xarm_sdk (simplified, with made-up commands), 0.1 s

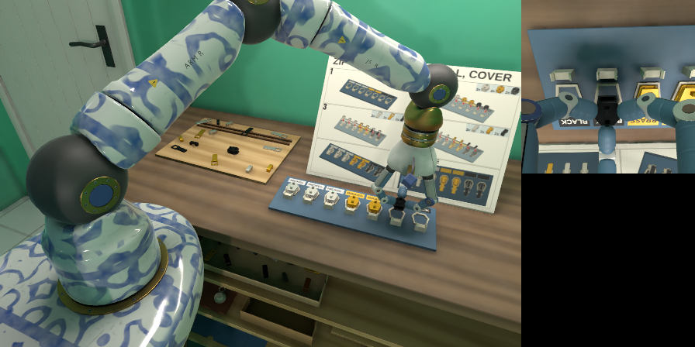R 446 -397 41, 0 0 -100, 52 85 0, 22, tips 0 -20 132, 16 9 132, -16 8 132. Base. Camera -166 -344 496, 76 33 -57, 39 -92 -2
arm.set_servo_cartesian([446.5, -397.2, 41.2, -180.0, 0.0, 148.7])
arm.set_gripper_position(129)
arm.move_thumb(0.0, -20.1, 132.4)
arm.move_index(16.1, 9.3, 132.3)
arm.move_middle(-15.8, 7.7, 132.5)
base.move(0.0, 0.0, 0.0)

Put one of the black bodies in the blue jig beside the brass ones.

arm.set_servo_cartesian([446.7, -396.9, 41.3, -180.1, 0.4, 148.8])
arm.set_gripper_position(41)
arm.move_thumb(0.0, -16.6, 130.4)
arm.move_index(13.6, 5.8, 130.4)
arm.move_middle(-14.7, 7.2, 132.1)
